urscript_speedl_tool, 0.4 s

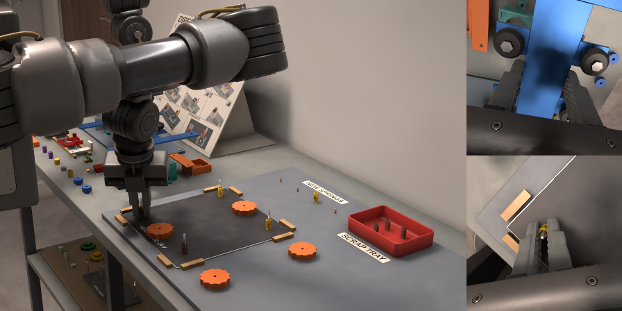R -174 562 1202, 0 95 30, 100 0 -1, 9. L -206 482 1419, 0 100 0, -85 0 -52, 44. Camera 1456, 0 36 93, 100 1 0

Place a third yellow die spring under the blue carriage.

speedl(in_tool([0.000, 0.000, 0.000, 0.00, 0.00, 0.00]), a=5) # right
rq_move(195) # right
speedl(in_tool([0.000, 0.000, 0.000, 0.00, 0.00, 0.00]), a=5) # left
rq_move(177) # left
